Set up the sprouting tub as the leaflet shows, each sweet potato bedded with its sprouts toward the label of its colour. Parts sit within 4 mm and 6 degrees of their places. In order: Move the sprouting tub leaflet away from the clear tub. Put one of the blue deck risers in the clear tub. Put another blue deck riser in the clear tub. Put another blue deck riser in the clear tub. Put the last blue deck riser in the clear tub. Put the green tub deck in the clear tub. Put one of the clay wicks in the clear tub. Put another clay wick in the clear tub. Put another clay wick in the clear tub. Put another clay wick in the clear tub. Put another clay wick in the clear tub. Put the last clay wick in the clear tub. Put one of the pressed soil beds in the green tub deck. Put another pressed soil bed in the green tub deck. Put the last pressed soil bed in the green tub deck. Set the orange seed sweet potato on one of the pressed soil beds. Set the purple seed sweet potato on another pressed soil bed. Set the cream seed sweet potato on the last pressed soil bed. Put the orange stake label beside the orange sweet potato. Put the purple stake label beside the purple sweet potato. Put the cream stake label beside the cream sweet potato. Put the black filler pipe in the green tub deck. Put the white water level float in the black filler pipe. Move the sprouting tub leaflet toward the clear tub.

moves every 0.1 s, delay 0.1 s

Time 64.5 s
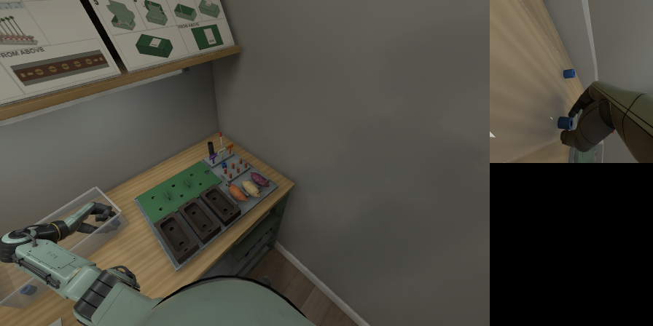C546 R364678341561576523469496595017t519531648i520582650m508551585r486549577e422630270

R498478499m500500503
R496476498500500501500t500499500i500501499r500500501
R496472500499500502500m500501502
R499469503499501503500r500500501
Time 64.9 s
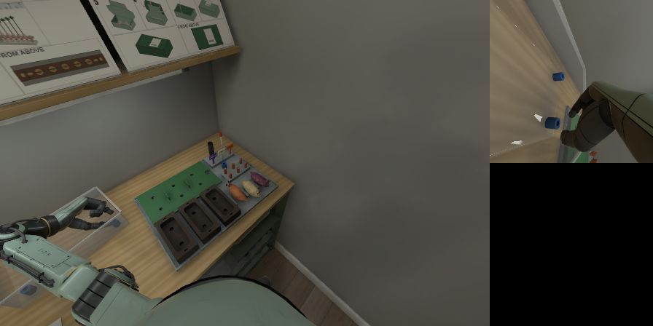C546 R363668340560577523469496595017t519530648i520582650m508551588r486548579e422629269

R504466509499501505500
R511466514498500507500
R523469522497501509500
R533473528496501511500
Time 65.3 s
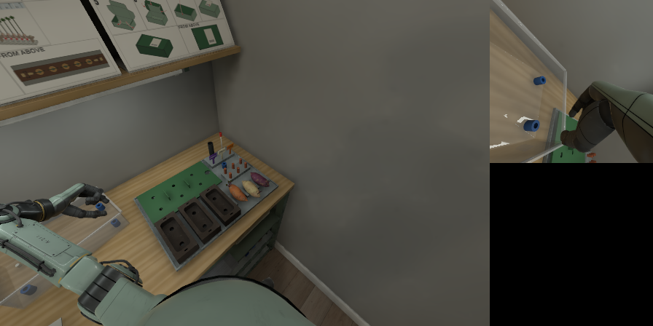C546 R366653345552583520470496595018t519530648i520583650m508552589r486548580e423630272

R539479531496501511500
R542484531496501511500
R544489530496501511500
R545491529497501512500
